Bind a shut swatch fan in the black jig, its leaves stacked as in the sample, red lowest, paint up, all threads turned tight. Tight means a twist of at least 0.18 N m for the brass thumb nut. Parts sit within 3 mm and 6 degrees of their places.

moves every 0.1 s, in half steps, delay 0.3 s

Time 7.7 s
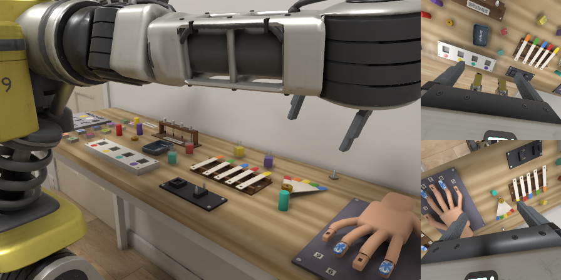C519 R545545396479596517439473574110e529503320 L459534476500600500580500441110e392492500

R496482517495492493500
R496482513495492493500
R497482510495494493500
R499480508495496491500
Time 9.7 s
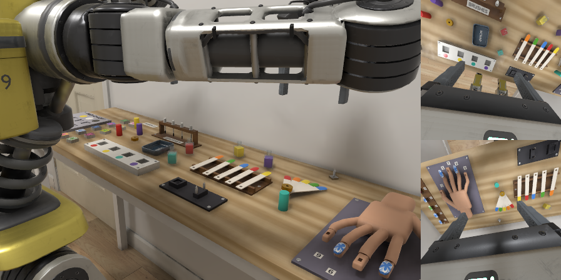C519 R543530404501600500425501566110e537502337 L459534476500600500580500441110e392492500

R518520514502502500460 L478520505
R536542544504502497460 L451548511
R553562566505502495460 L428572518
R565572576507500495471 L414584520
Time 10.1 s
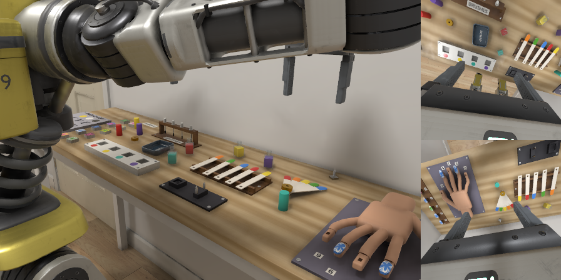C519 R544531403500600500426500567080e535492333 L459535476500600500580500441110e392492500

R567576580507500495500e516490573 L408588520
R569578582507502493500 L408588520
R569576582507502493500 L420576517
R569578582507500493500 L439558512
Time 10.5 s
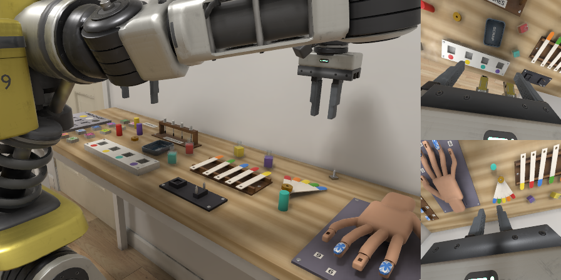C519 R557545417503600504426499568026e538491343 L442551480500600500580500441110e376500503

R563586576507500493500 L465534507
R553594568507500495500e499544585 L486514502
R534590544505500495500e496540561 L498502500
R515580518e496534533
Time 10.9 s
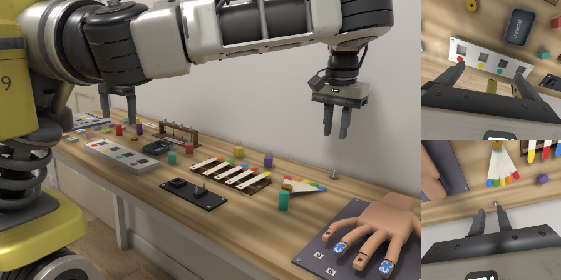C519 R572562435507599508427499568026e541492362 L426566483500600500580500441110e357508500

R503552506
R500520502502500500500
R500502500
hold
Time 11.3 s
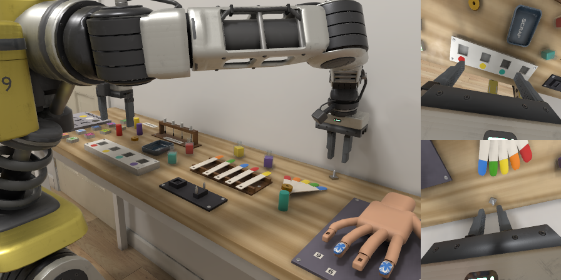C519 R578580442509599511427499568026e540501376 L426567483500600500580500441110e355508499

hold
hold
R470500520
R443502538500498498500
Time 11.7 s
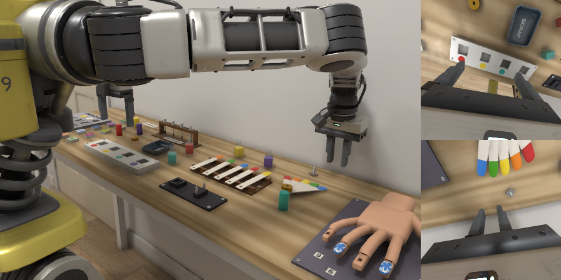C519 R578581442509599512427499568026e540502376 L426567483500600500580500441110e355508499

R439506540
R454514530498498500500
R476512515
R493504505
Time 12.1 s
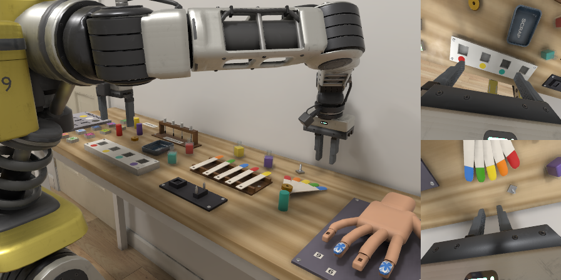C519 R570581448510599512426500568026e540502378 L426567483500600500580500441110e355508499

hold
hold
R487504506495500505500
R471510512487500512500
R466516515486500514500
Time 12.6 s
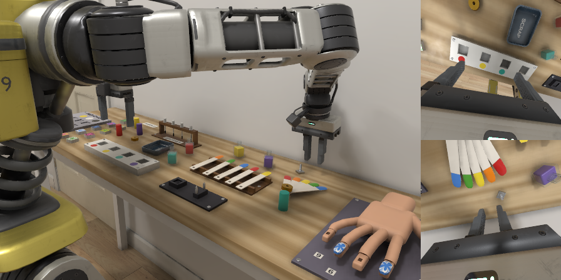C519 R565583451510599511426500567026e539502381 L426567483500600500580500441110e355508499

R467524512487500512500
R481530507491500507500e486512534
R494534503e491516521
R500522500e497510506
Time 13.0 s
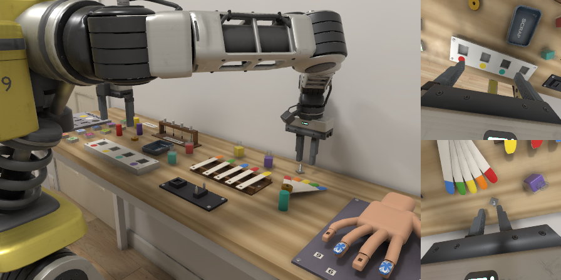C519 R560585453502600503426500567026e538504387 L426567483500600500580500441110e355508499

Re500502500
hold
hold
R502500502500500500474
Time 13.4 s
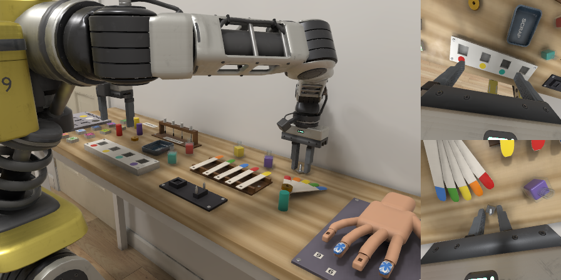C519 R558591454500600500426500567026e536507391 L426567483500600500580500441110e355508499

hold
hold
hold
hold
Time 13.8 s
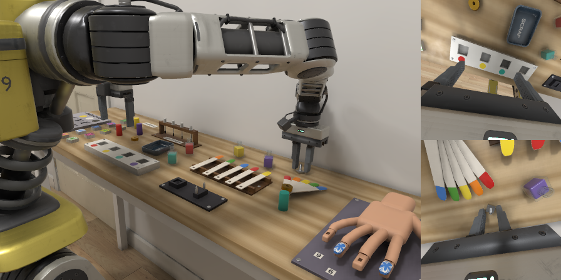C519 R558591454500600500426500567009e536507392 L426567483500600500580500441110e355508499

hold
R500458500
R494418497
R458412489500494500500
R420436478500486500500
R393466470500480500500e509458458
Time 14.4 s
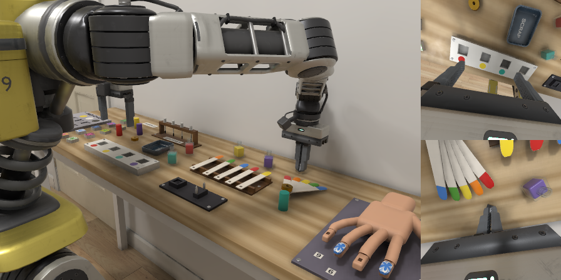C519 R558588454500600500426500567004e536505391 L426567483500600500580500441110e355508499

R376488466500476500500
R370500465498476502500
R370502465498478502500
R368502465498476502500e495484509
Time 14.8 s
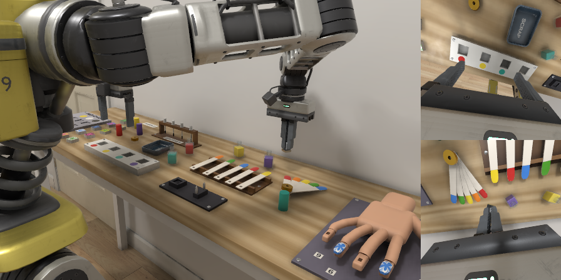C519 R543573450501600501420500560004e539495382 L426567483500600500580500441110e355508499

R368500465500476502500e491480521
R370500465500476500500
R370502467500476500500
R372510467498478502500
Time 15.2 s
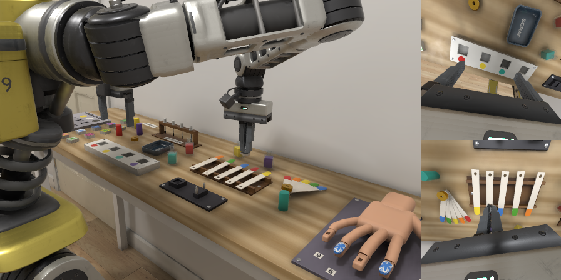C519 R515573442500600500411500545004e538491380 L426567483500600500580500441110e355508499

R383520467498480502500
R423542480500486502500
R466556490500492502500e485528538
R492540497e494520517
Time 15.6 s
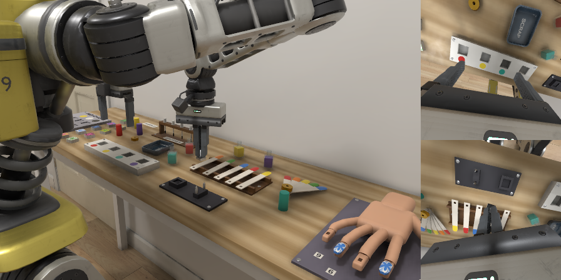C519 R487574435500600500404500529004e535489390 L426567483500600500580500441110e355508499

R498514500500500500500
hold
hold
R502506500
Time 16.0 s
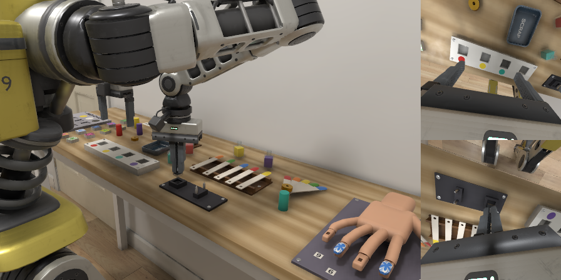C519 R476583432499600500402500521004e531494400 L426567483500600500580500441110e355508499

R502512498
R500514498
R500512500
R500510500
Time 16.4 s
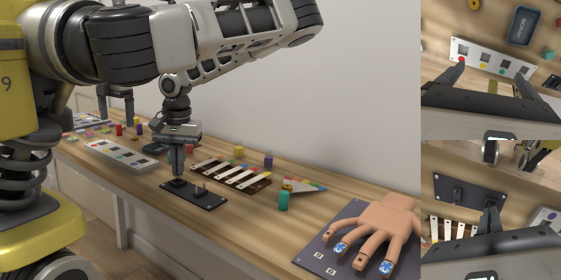C519 R476584432500600500402500522004e531495400 L426567483500600500580500441110e355508499

R500510500
R500510500
R502510502
hold
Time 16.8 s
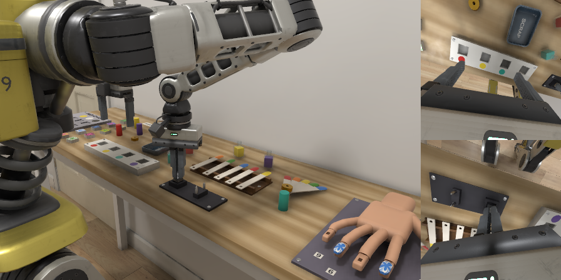C519 R476586432500600500402500522004e531497401 L426567483500600500580500441110e355508499

R500502502
hold
hold
R500502502502500500518
hold
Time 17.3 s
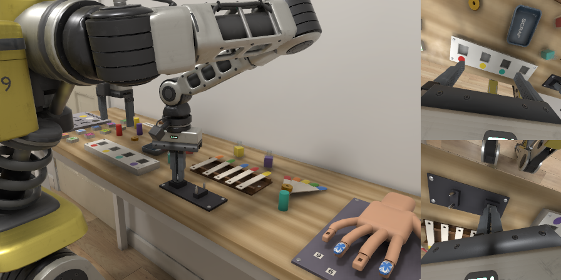C519 R476588432500600500402500522004e531498401 L426567483500600500580500441110e355508499

hold
hold
R512486502500504500500
R533462506500514500500
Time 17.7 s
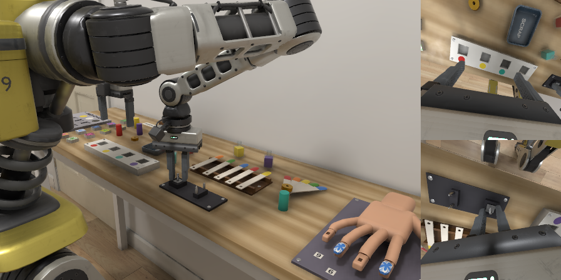C519 R476588432500600500402500522022e531498401 L426567483500600500580500441110e355508499

R566458511500526500504
R601478515500538500500
R622496520498546500500e530494425
R628500521498548500500e522498437
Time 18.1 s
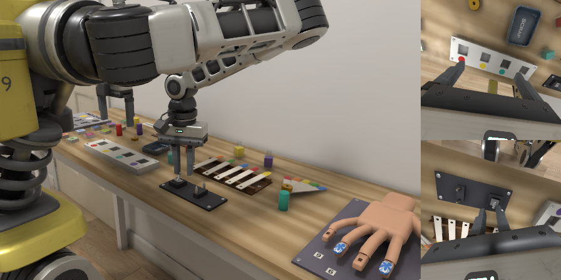C519 R481583433500600501404500529026e532495397 L426567483500600500580500441110e355508499

R607508518500542500500e514504456
R576522510500530498500
R543524506500516498500
R517512504
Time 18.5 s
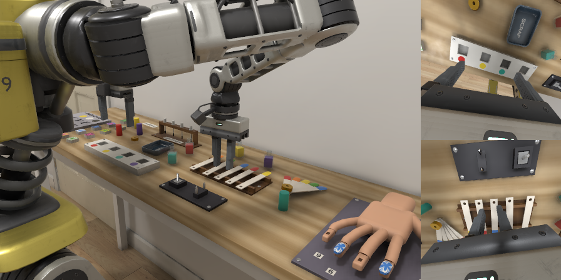C519 R507582437499600500419499559026e538494382 L426567483500600500580500441110e355508499

R502502502
hold
hold
hold
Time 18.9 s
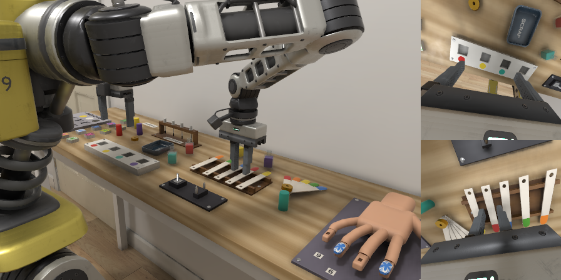C519 R515585438500600500426500567026e539496380 L426567483500600500580500441110e355508499

R500514500500502500500
R500528498
R500522498e502520500
R500506500500500500488
R500500500
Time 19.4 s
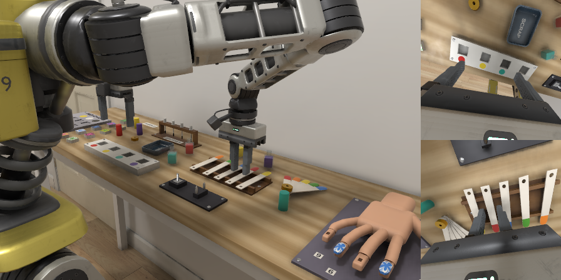C519 R515585438500600500426500567026e539496380 L426567483500600500580500441110e355508499

hold
hold
R498496498500502500500
R492470497500512500500
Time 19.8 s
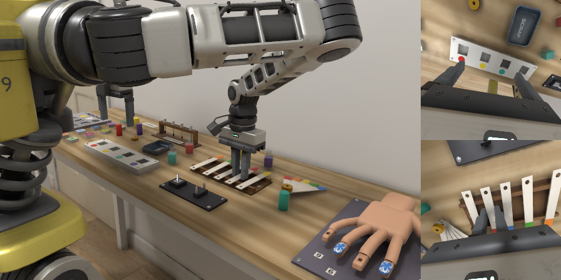C519 R515589438500600500427500568017e539499380 L426567483500600500580500441110e355508499

R483448494500528500500
R468462488500552500500
R455488484500574500500e497490506
R449500481500584500500e497494510
R447500481500586500500e496500515
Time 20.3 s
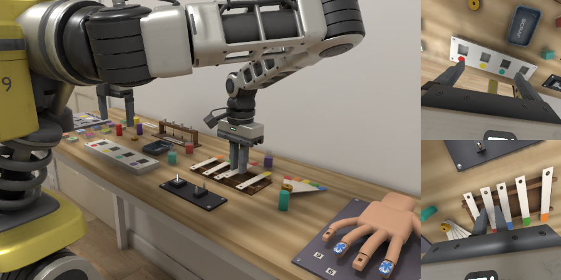C519 R513583437500600500434500575017e540496378 L426567483500600500580500441110e355508499

R447500481500586502500e496504515
R451500482500582502500e496504515
R464500487500560500500
R479500491500536500500
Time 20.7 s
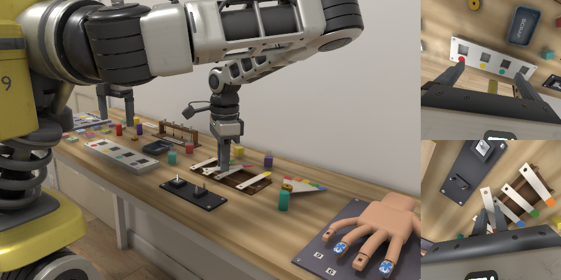C519 R504582434500600500479500598017e539495380 L426567483500600500580500441110e355508499

R485500494500526502500
R485500496500524500500
R485500496500524500500
R481502496500522500500e504524499
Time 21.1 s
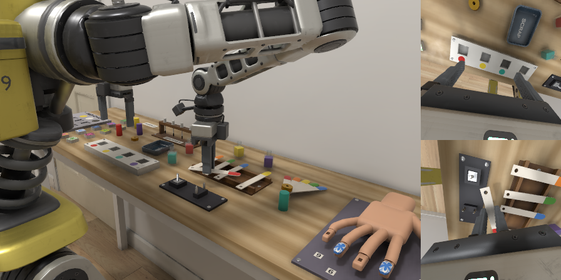C519 R494582430500600500532500595017e538496383 L426567483500600500580500441110e355508499

R481502494500520500500e510584481 Le502500500
R482500498500516502500e505630465
R490500499500514500500e493644461
R499500496500514498500e479626464
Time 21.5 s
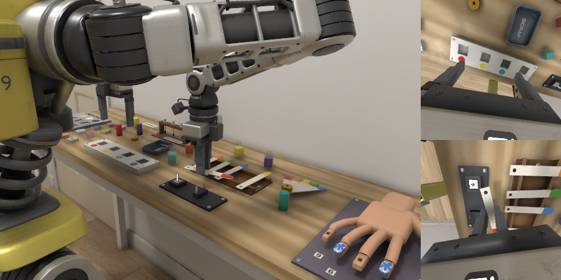C519 R491582430500600500549500587017e539498383 L426567483500600500580500441110e355508499

R499502496500512498500e472606473
R497500496500512500500e467590480
R494500497500512500500e464580487
R494500497500512500500e462568491
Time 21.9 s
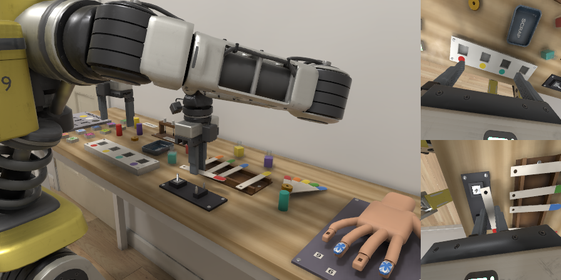C519 R488582429500600500558500581017e537526376 L426567483500600500580500441110e355507499

R494500497500510500500e467552494
R498502498500506500500e481528496
hold
hold
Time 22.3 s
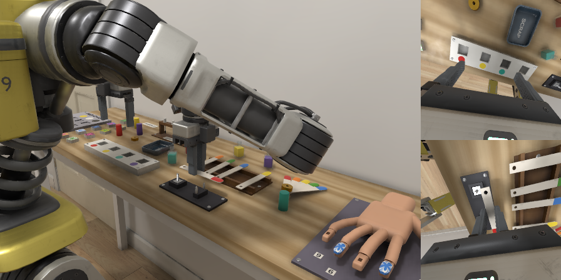C519 R487581428499600500566500575017e530544372 L426567483500600500580500441110e355508499

hold
R488500489e490514497
R481502480e477532491
R481502480e477530491
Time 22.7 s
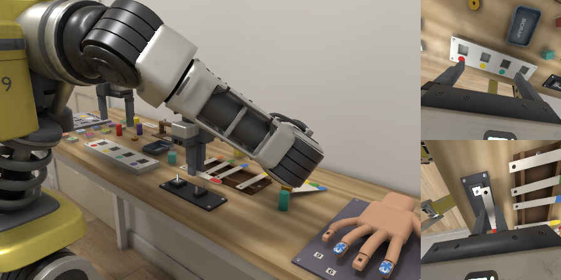C519 R487582428500600500568500574017e527548372 L426567483500600500580500441110e355508499

R488504485e483520492
R493508493
R498510498
R500510500
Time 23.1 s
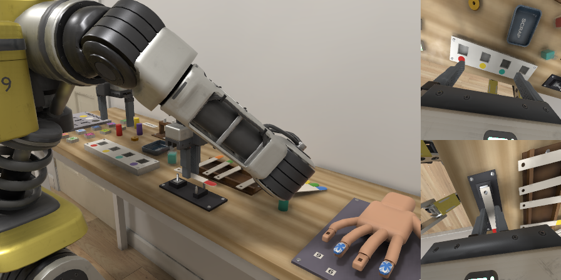C519 R484582425499600500568500574017e524552370 L426567483500600500580500441110e355508499

R500510500
R500514500
R500516500
R500518500
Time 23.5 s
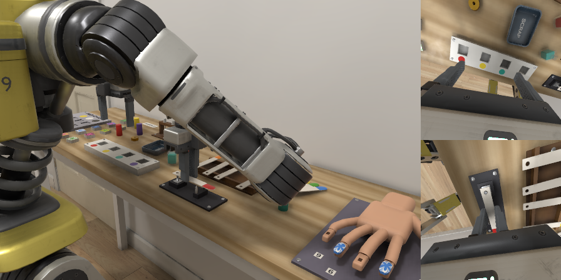C519 R483584424499600500568500574017e523554369 L426567483500600500580500441110e355508499

R500516500
R500510500
hold
hold
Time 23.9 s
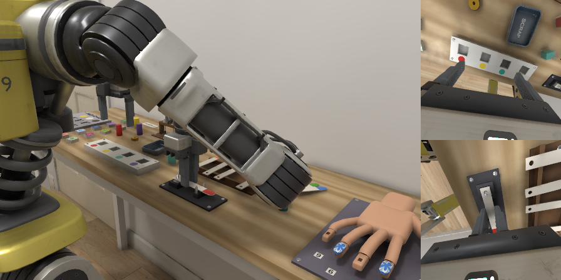C519 R483588424500600500568500574017e522555368 L426567483500600500580500441110e355508499

hold
R500500500500500498513
hold
R500500500500500500500
hold
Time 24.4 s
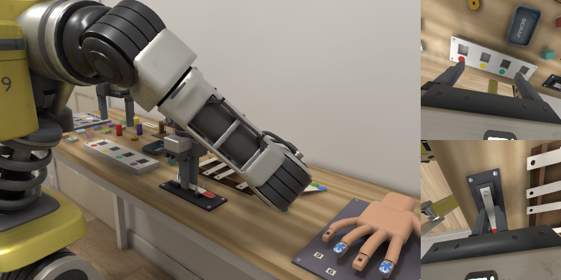C519 R483588424500600500568500574017e522555367 L426567483500600500580500441110e355508499

R501484506500492500500
R504458518500478500500e514480532
R509456535500456500500e527456549
R511478553500432500500e536438556
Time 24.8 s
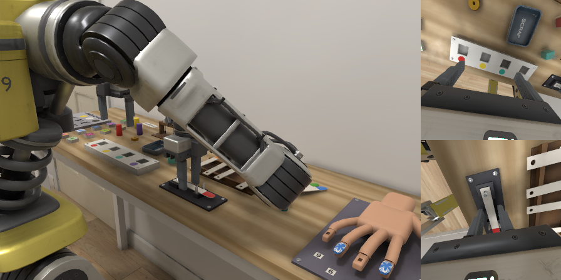C519 R483588424500600500567500574030e522555367 L426567483500600500580500441110e355508499

R515494565500418500500e534432556
R515500569500414500500e521442554
R515500569500414502500e507460550
R515500567500412502500e498472545
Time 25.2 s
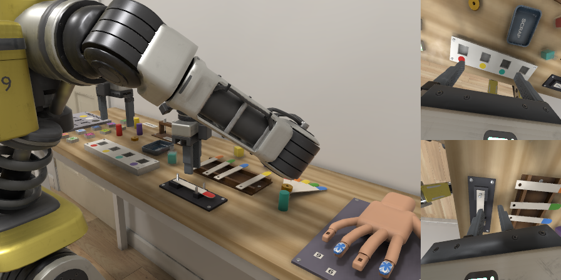C519 R485581433500600500533500594030e527546377 L426567483500600500580500441110e355507499

R517498566500412500500
R515500567500412500500
R512508557502426500500
R509520539502448500500
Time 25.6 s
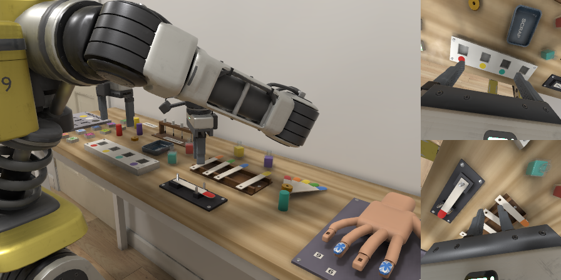C519 R488581446500600500477500597030e530537388 L426567483500600500580500441110e355508499

R507522521502470500500
R503512510500486500500
hold
hold
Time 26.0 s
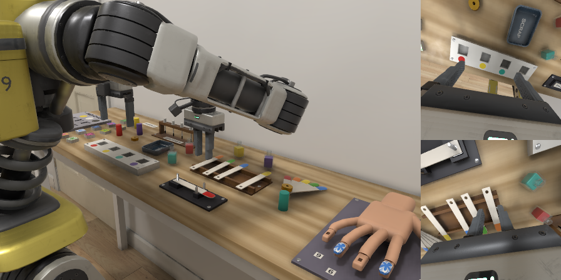C519 R491584458500600500428500570030e527534396 L426567483500600500580500441110e355507499

hold
R500516500
R500530498500502500500
R500522498
R500506500500500500484
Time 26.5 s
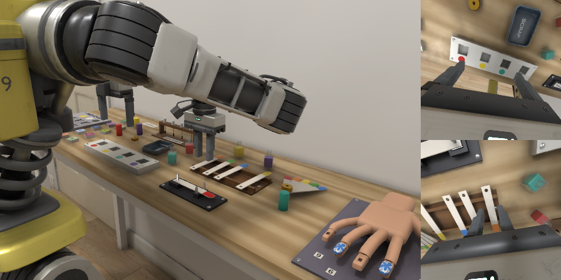C519 R491585459500600500426500567030e527534396 L426567483500600500580500441110e355508499

R500500500
hold
hold
R500496498500504500500
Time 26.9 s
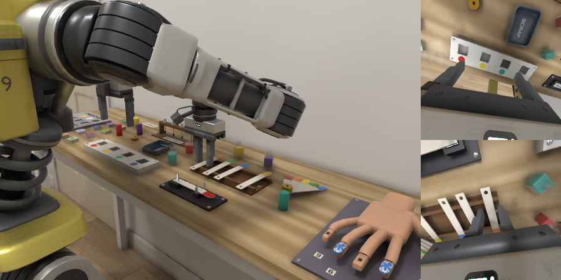C519 R492589459500600500426500568022e526536396 L426567483500600500580500441110e355507499

R499472492500514500500
R498450482500528500500
R495460464500552500500
R493486448500574500500e513510464
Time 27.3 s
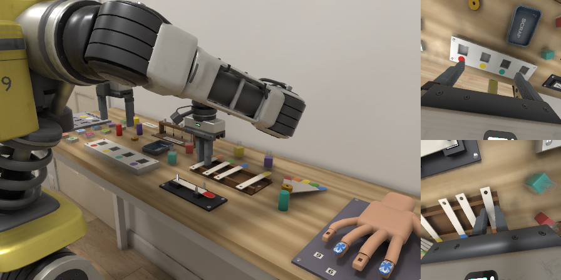C519 R491588459500600499428500569017e526535396 L426567483500600500580500441110e355508499

R492500443500584500500e513514458
R490502443500586500500
R490500443500586500500
R492500441498584500500
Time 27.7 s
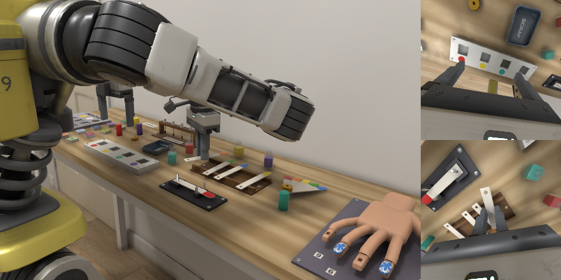C519 R490581450500600500464500593017e529535391 L426567483500600500580500441110e355508499

R492500443498584500500
R493502444500582500500
R492500455500568500500
R494500467500550500500e484532472
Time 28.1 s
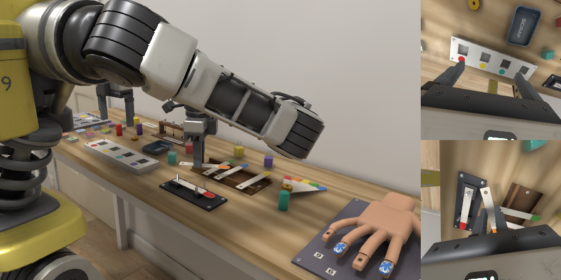C519 R488581437500600500527500596017e530540381 L426567483500600500580500441110e355507499

R498500484500528500500e481534482
hold
hold
hold
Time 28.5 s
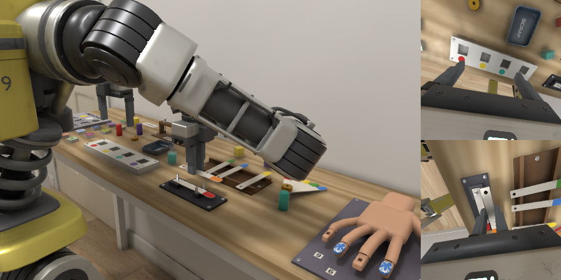C519 R487582428500600500567500574017e529545373 L426567483500600500580500441110e355507499

R490502487e487518494
R481502476e476534487
R481504478e478530489
R488506485e485518492
